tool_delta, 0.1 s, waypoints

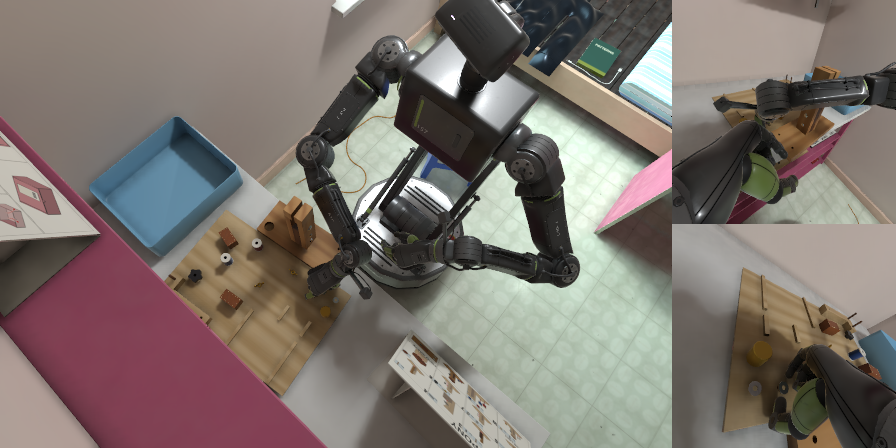R -28 1249 266, 0 100 0, -91 0 -42, 16, tips 17 25 106, 17 69 107, 6 43 74, -10 40 66, -22 39 60. L 161 1099 380, -36 71 61, 86 -1 51, 15, tips 15 -25 124, 15 -68 125, 7 -43 74, -10 -40 66, -21 -39 59. Base. Camera 1261, 1 93 36, 100 -1 0

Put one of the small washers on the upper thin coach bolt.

R498502500500500500499t499501500i500500500m500500499r500499499l500500500 L500500500500501500499t500500500i500500500m500500500r500500499l500500499 B500501499
